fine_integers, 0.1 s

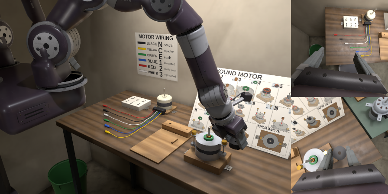R 410 -552 139, 50 -19 -85, -36 -93 0, 41. L 402 255 293, 48 -11 -87, -22 -98 1, 94. Base. Camera -279 -745 571, 72 58 -37, 61 -79 -5
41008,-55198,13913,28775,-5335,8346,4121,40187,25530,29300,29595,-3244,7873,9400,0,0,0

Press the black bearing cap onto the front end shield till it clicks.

42324,-50684,16287,29204,-4108,8449,2805,40151,25534,29305,29573,-3238,7883,9400,10,-9,0
